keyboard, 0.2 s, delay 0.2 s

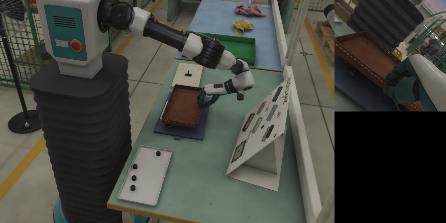R 185 818 1187, -39 92 6, -91 -40 7, 0, tips 15 41 124, 21 54 126, 4 53 125, -12 52 122, -28 49 109. Base. Camera 1687, 2 58 81, 100 -3 0

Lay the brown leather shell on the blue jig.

> f2
